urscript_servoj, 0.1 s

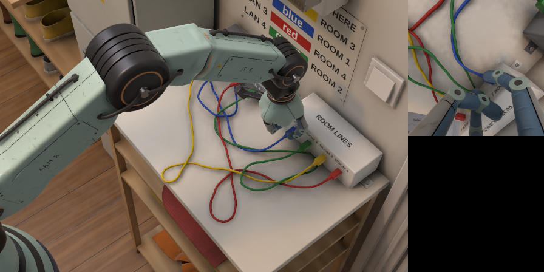R joints -6 46 71 0 48 -7, 636 77 67, 13 3 -99, 97 22 13, 33, tips 0 28 103, 19 11 147, -20 11 147. Torso joints 291. Base. Camera 156 -559 1149, 24 53 -82, 91 -42 0
servoj([-0.1124, 0.8115, 1.2423, 0.0035, 0.8405, -0.1191])
rq_move(197)
set_thumb([0.000, 0.028, 0.103])
set_index([0.019, 0.011, 0.147])
set_middle([-0.020, 0.011, 0.147])
set_torso([0.291])
set_base([0.000, 0.000, 0.0000])

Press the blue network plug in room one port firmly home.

servoj([-0.1145, 0.8341, 1.2273, 0.0018, 0.8321, -0.1159])
rq_move(196)
set_middle([-0.020, 0.012, 0.147])
